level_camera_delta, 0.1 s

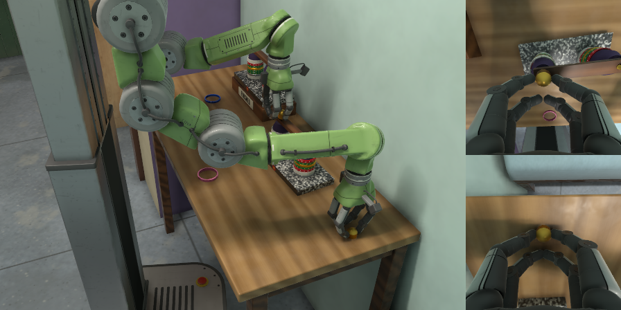R 272 801 824, 0 100 0, -92 0 -38, 18, tips 18 -16 147, 18 18 147, -18 5 142, -18 -6 143. L 115 668 1150, 0 100 0, 29 0 -96, 25, tips 19 20 146, 18 -21 147, -18 -9 142, -18 9 142. Base. Camera 1617, -1 58 82, 100 2 0

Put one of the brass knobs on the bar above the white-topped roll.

R500500500500500500485t500517493i500475489m500488494r500513494 L505500493500443500509t500505500i500496500m500488503r500512503 B500500500
